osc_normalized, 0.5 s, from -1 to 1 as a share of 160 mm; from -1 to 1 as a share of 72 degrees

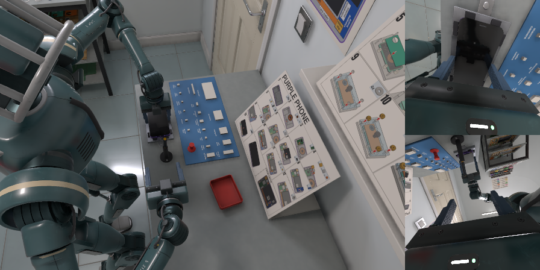R 314 -90 190, 1 97 -26, -100 1 0, 80. L 329 229 30, 0 0 -100, 100 -1 0, 77. Base. Camera 302 -531 1004, 16 55 -82, 97 -22 4

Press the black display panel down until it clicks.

[0.000, 0.000, 0.000, 0.000, 0.000, 0.000, -0.46, -0.001, -0.002, 0.016, 0.000, 0.000, 0.000, -0.50, 0.000, 0.000, 0.000]
